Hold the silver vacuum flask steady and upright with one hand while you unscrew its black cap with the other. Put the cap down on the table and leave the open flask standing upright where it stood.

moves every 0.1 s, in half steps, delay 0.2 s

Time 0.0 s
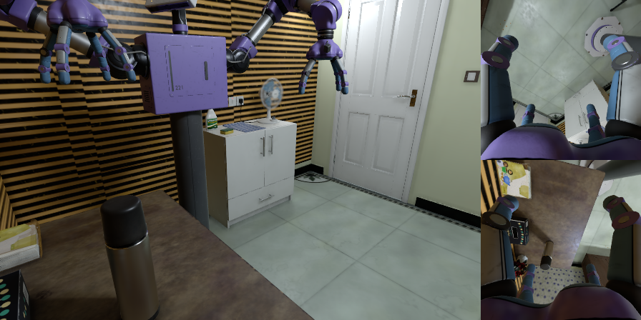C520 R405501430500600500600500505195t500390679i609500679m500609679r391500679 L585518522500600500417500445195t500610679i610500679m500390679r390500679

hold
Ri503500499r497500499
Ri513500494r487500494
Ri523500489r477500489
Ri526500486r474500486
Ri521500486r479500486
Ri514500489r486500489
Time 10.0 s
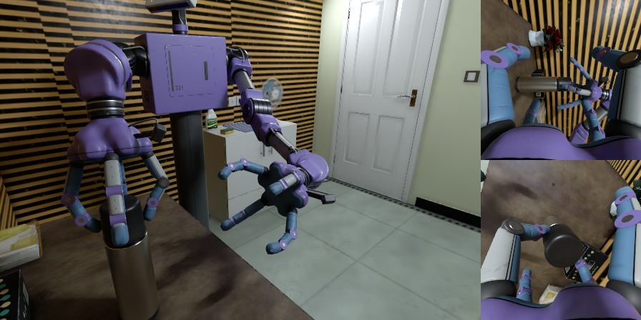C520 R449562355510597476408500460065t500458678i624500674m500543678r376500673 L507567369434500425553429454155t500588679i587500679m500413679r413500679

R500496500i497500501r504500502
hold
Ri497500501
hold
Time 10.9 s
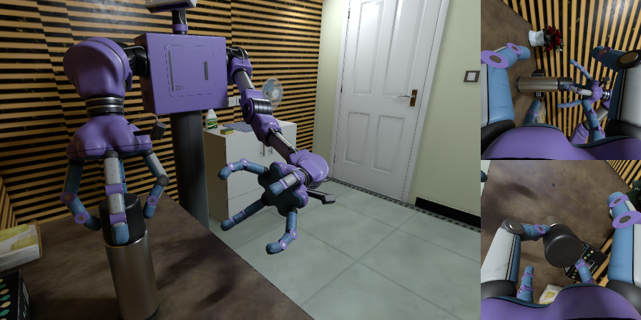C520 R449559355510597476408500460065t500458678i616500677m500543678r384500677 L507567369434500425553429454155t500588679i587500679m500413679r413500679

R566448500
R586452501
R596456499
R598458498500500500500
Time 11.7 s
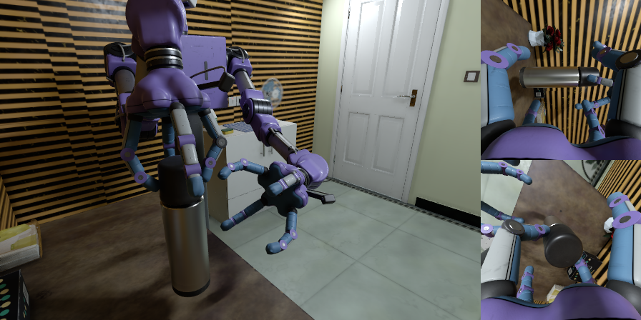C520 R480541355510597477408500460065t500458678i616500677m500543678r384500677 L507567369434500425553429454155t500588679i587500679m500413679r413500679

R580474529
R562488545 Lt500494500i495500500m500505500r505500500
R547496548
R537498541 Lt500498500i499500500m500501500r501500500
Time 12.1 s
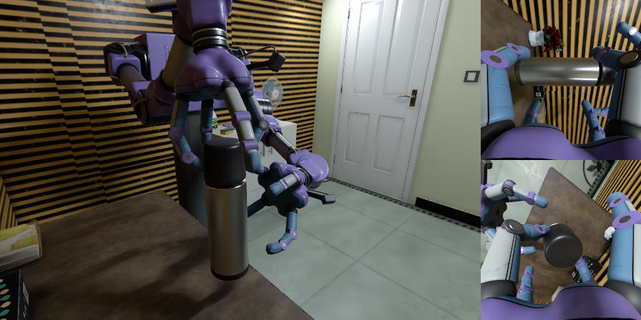C520 R498535359510597477408500460065t500458678i616500677m500543678r384500677 L507567369434500425553429454155t500588679i587500679m500413679r413500679

R529498530 Lt500492500i488500500m500512500r512500500
R518498519 Lt500499500i498500500m500502500r502500500
R508498510 Lt500492500i485500500m500515500r515500500
Lt500503500i504500500m500496500r496500500
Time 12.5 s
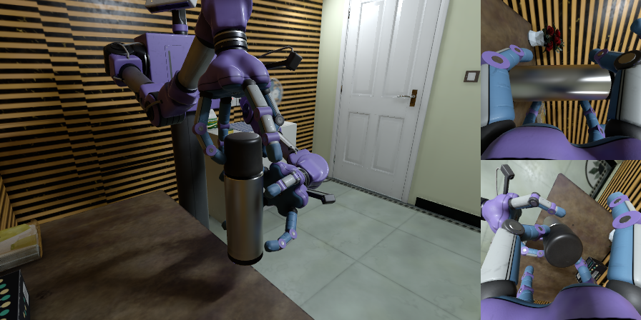C520 R506535367510597476408500460065t500458678i616500677m500543678r384500677 L507567369434500425553429454138t500580679i579500679m500421679r421500679

hold
hold
hold
hold
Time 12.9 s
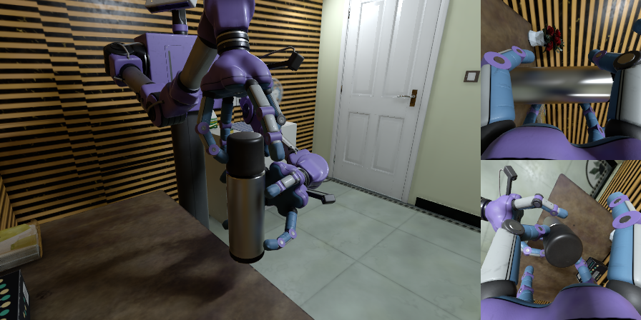C520 R506535368510597476408500460065t500458678i616500677m500543678r384500677 L507567369434500425553429454141t500581679i580500679m500420679r420500679

hold
hold
hold
Rt500529487m501458477r501500500
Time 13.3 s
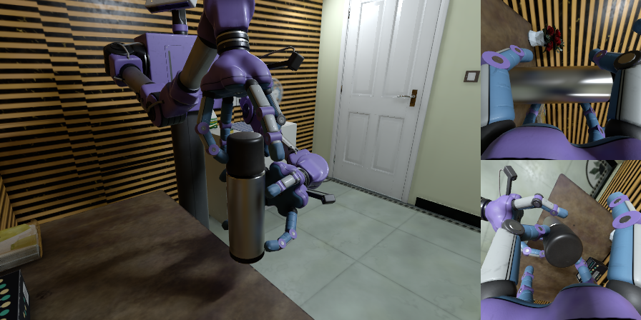C520 R506535368510597476408500460065t500458678i616500677m500543678r384500677 L507567369434500425553429454143t500582679i581500679m500419679r419500679

hold
hold
hold
hold
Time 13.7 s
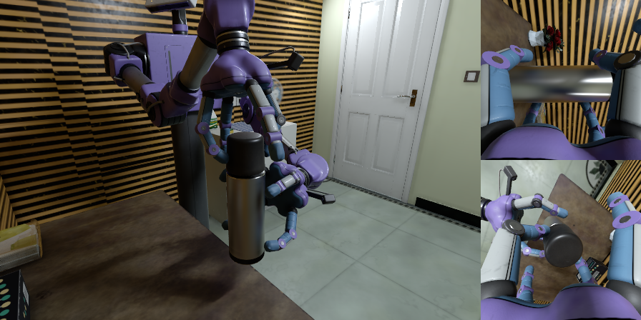C520 R506535368510597476408500460065t500458678i616500677m501543678r385500677 L507567369434500425553429454143t500582679i581500679m500419679r419500679

hold
hold
hold
hold
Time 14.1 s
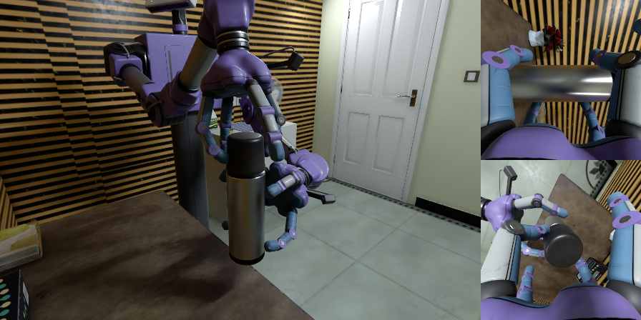C520 R506535368510597476408500460065t500458678i616500677m501543678r385500677 L507567369434500425553429454143t500582679i581500679m500419679r419500679

Lt500486500i488500500m500512500r512500500
hold
Li488500500m500512500r512500500
Lt500491500i488500500m500512500r512500500
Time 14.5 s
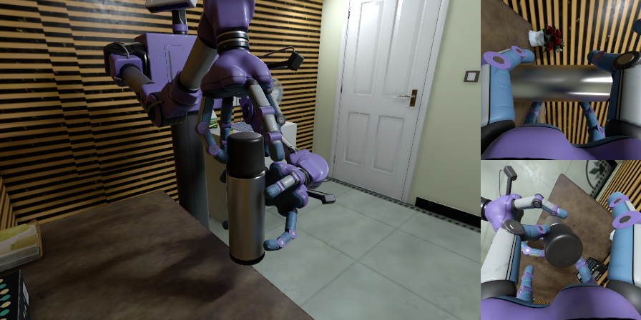C520 R506535368510597476408500460065t500458678i616500677m501543678r385500677 L507567369434500425553429454130t500574679i576500679m500424679r424500679

Lt500489500i488500500m500512500r512500500
Rm499458477 Lt500488500i488500500m500512500r512500500
Lt500499500i499500500m500501500r501500500
Lt500488497i483499496m502518496r517501496
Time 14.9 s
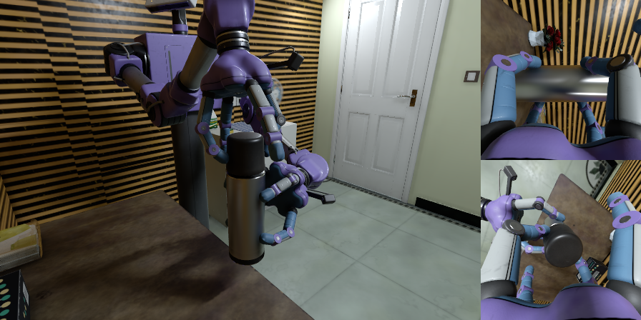C520 R506535368510597476408500460065t500458678i616500677m501543678r385500677 L507567369434500425553429454106t500562679i563501679m499436679r437500679

Lt500476492i466498489m502535489r534502489
Lt500467488i454498482m502547482r546502482
Li459494485m505543484r542506484
Li465489488m511538486r539511486
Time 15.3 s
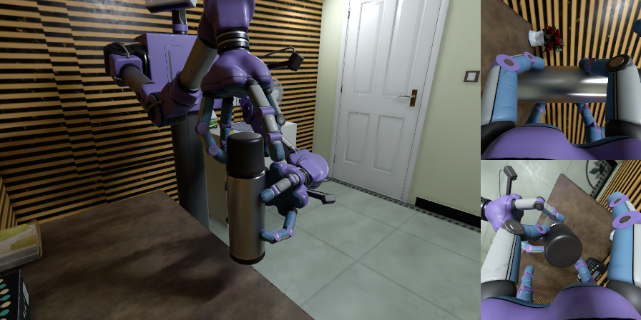C520 R506535368510597476408500460065t500458678i616500677m498543678r385500677 L507567369434500425553429453096t500559678i555505677m495443678r443495677

Lt500470490i467486488m514536486r537515486
Rm504458477 Li467485488r537516486
Li467484487m515536486r537518486
R499496498503500501500 Li467483487m516536486r537519485
R501496497513500506500 Li467482487m517536486r537520485
R502494495523500510500 Li466481487r537522485
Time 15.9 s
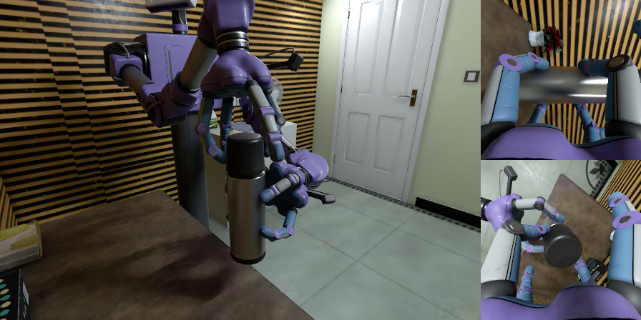C520 R506535368510597477408500460065t500458678i616500677m498543678r385500677 L507567368434500425553429453092t500558678i552508676m492446677r446492677

R502494493528500513500 Li466480487m518536486r537523485
R502494493528498511500 Lt500471490i466479486m519536486r537524485
R500494496521486509500 Li466478486m520536486r537525485
R500494500510460505500 Li466477486m521536486r537526484
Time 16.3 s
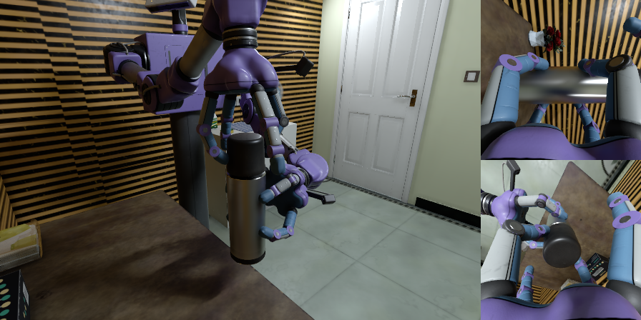C520 R506535367502600496408500460065t500458678i615500677m498543678r385500677 L507567368434500425554430453092t500558678i552507676m492446677r446493677

R498494501503434501500m505458477 Li466476486m522536485r537528484
R498496501500412500500m511458477 Lt499470490i466475486r537530483
R498496501501398502500m519458477 L501502504503504501500i466474486m523538484
R498494501501392502500m522457477 Lt499472491i467473486r539531482
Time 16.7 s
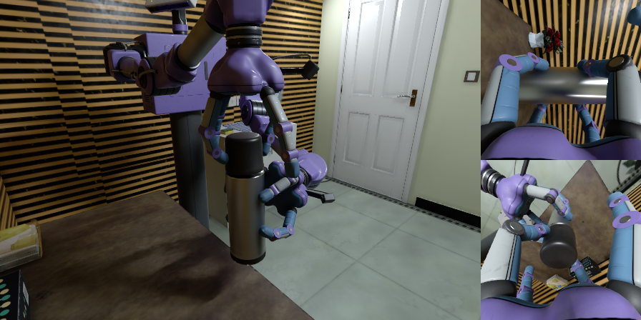C520 R506535367501600500425501434065t500459678i615500677m487543677r385500677 L507567368436500424553428455091t500556677i551507676m492445678r444492678

R498494501501392502500 Lt499473491i467472486m525538483
R500496500500396500500t499529486m503458477
R500496500500398500500t499529486m496459478 Lt499472491i466472485m528538483r538529483
R500496500498398501500
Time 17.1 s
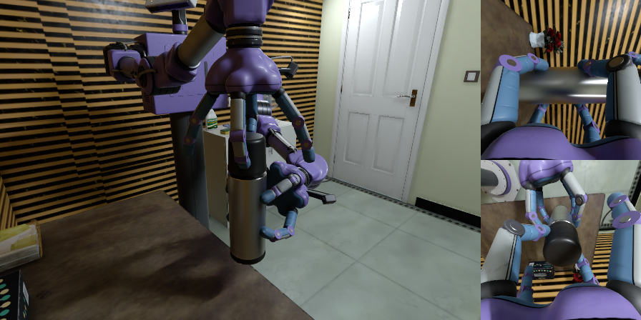C520 R506535367500600501488501401065t500458678i615500677m507543677r385500677 L508567368435500424554430453092t500557677i551506676m491445678r445493678

R500496500498398501500 Lt499472491m529538482
R500496500500398500500
R502496499500400500500 Lt499472491m530538482
R502496499499400498500
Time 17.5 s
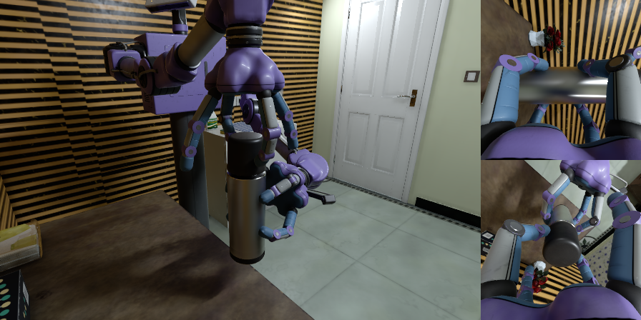C520 R506535367500600500558501419065t500458678i615500677m504543678r385500677 L507567369434500425554430453091t500557677i551506676m491445678r445493677

R500496500499400498500m497459478
R500496500498400501500
R500496500498402501500m496458478 Lt499472491m531538482
R501496502500402500500 Lt499472491
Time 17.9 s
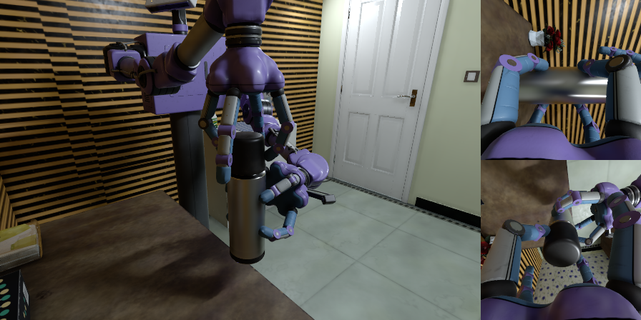C520 R506535367501600501598500478065t500458678i615500677m504543678r385500677 L507567369434500425554430453091t500557677i551506676m491445677r445493677

R500498500500402500500 Lt499472491
R499498498498400501500 Lt499472491
R500496500498400501500 Lt499472490r538529482
R500496500498400501500m496458478 Lt499472490i467472485r539529482
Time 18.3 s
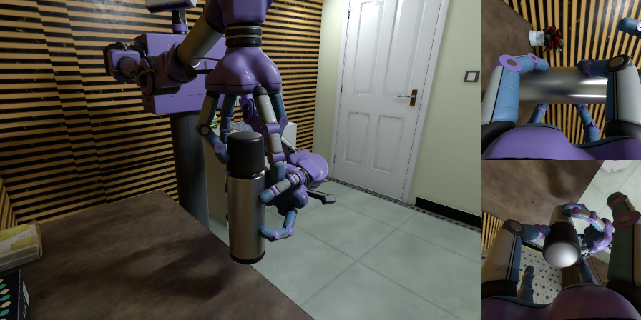C520 R506535368501600501588499548065t500458678i615500677m503543678r385500677 L507567369434500425554430453091t500557677i551506676m491445678r445493677

R499496498498402501500 Lt499472490
R499498498498402501500 Lt499472491
R499496498498400501500 Lt498472491
R500496500497400499500 Lt498472491
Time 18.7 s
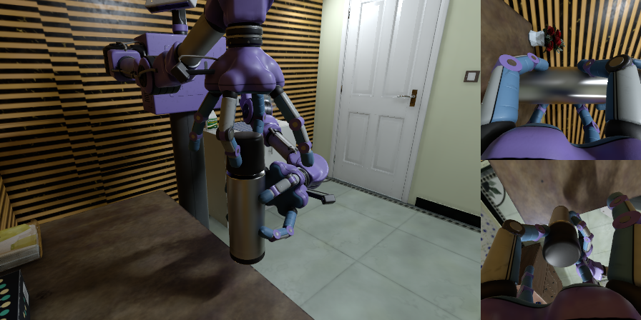C520 R506535368500600501525499597065t500458678i615500677m502543678r385500677 L507567368434500425553430453091t500557677i552506676m492445678r445493677

R502496499497402499500 Lt498472491i467471486
R502498499499402498500 Lt498472491
R502496499499400498500 Lt498472491
R500496500499400498500 Lt498472491r539529482
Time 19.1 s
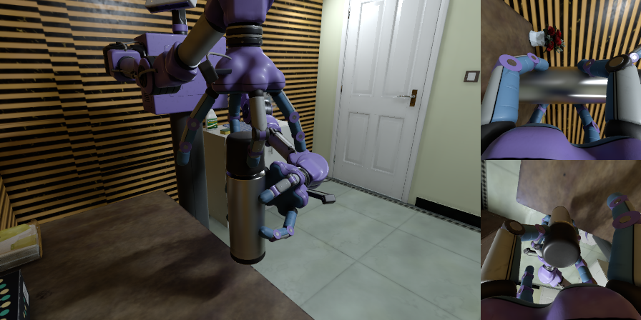C520 R506535368500600501463499593065t500458678i615500677m500543678r385500677 L507567368434501425553430453091t500557677i552506676m492445678r445493677

R500498500499402498500 Lt498472491i468471486
R502498499499402498500 Lt498472491
R502500499500422500500t500515494m500477491 Lt498472491
R502500499500460500500t500499500m501500500 Lt498472491
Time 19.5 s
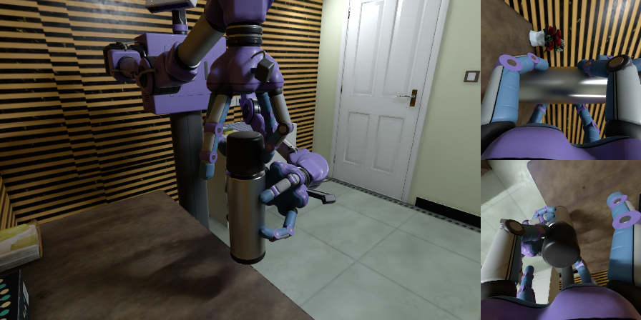C520 R506535368500600500411500545065t500458678i615500677m499543678r385500677 L507567369434501425553430453091t500557677i552506676m492445678r445493677

Rt500498500m501502500 Lt498472491
Rt500496500m501503500 Lt498472491
Rt500493500i509500496m502505500r491500496 Lt498472491
Rt500493500i519500490m502506500r483500491 Lt498472491
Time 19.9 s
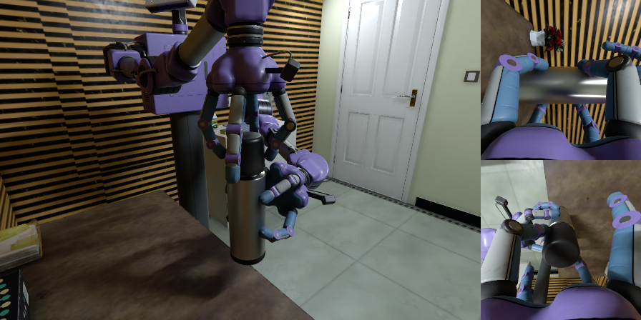C520 R506535367500600500402500519071t500456678i615500677m498547679r385500677 L507567369434501425553430453091t500556677i552506676m492445678r445492677

R498500501i520500489m502506500r483500490 Lt498473490i467471485
Ri516500490m501502500r484500489 Lt498473491i466471485
R500500500500522500500i510500492r486500489 Lt498473491
R500500500500558500500i507500494r489500492 Lt498473491
